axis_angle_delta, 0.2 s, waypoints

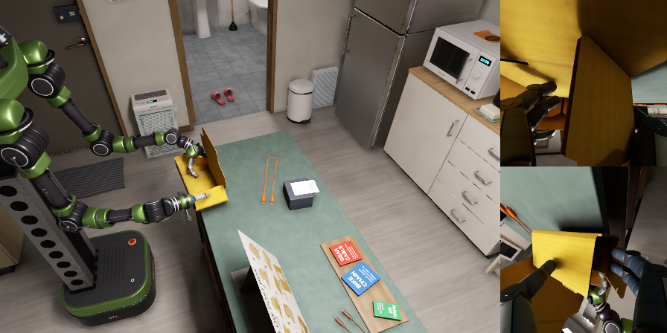R 601 -214 915, 52 56 -65, -84 20 -50, 80, tips 0 -50 145, 12 49 147, -12 47 147. L 654 6 865, 23 -74 -63, 96 29 0, 75, tips 0 48 145, 12 -47 145, -12 -42 146. Base. Camera 598 -1238 2064, 17 70 -69, 97 -25 -2

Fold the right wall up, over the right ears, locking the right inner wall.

right position: 0.6 0.8 -0.3; rotation: -0.52 0.45 0.73 10.7; gripper: 8.0; thumb: 0.0 0.0 0.0; index: 0.0 0.0 0.0; middle: 0.0 -0.3 0.0
left position: -0.3 0.1 -1.6; rotation: 0.76 -0.61 -0.23 2.4; gripper: 6.0; thumb: 0.0 -0.7 0.0; index: 0.0 0.9 0.1; middle: 0.0 0.2 0.0
base: 0.0 0.0 0.0
